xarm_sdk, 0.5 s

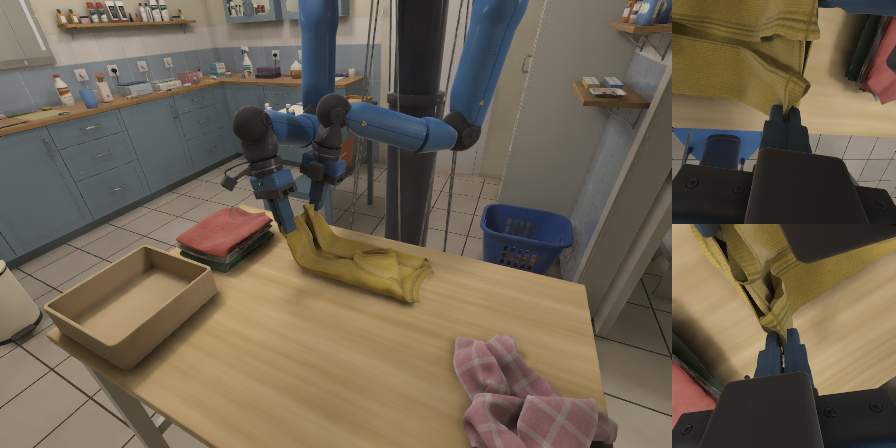R 470 -109 903, 10 30 -95, 23 92 32, 8. L 354 -102 903, 15 -20 -97, 0 -98 20, 5. Base. Camera 951 287 1284, -74 -42 -53, -46 88 -5
right.set_servo_cartesian([469.7, -108.5, 903.2, 161.4, 1.1, 165.4])
right.set_gripper_position(68)
left.set_servo_cartesian([354.3, -102.0, 903.1, 168.1, -8.5, 2.1])
left.set_gripper_position(41)
base.move(0.0, 0.0, 0.0)

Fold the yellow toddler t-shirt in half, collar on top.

right.set_servo_cartesian([469.1, -67.6, 936.8, 158.6, 3.4, 164.2])
left.set_servo_cartesian([352.9, -62.1, 936.5, 169.6, -13.5, 2.9])
left.set_gripper_position(53)
base.move(0.0, 0.1, 0.0)
